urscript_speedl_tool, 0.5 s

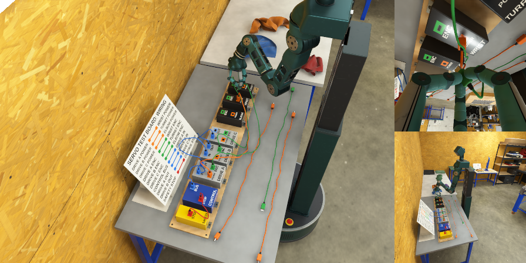R 151 1379 1397, 6 89 -45, 94 -20 -26, 9, tips 0 -5 145, 14 8 151, -15 8 150. Base. Camera 1556, -4 78 62, 100 5 0

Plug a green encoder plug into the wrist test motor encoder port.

speedl(in_tool([0.019, -0.077, 0.034, -0.97, 0.31, 0.22]), a=5)
rq_move(255)
set_thumb([0.000, 0.000, 0.000])
set_index([0.000, 0.000, 0.000])
set_middle([0.000, 0.000, 0.000])
set_base([0.000, 0.000, 0.000])
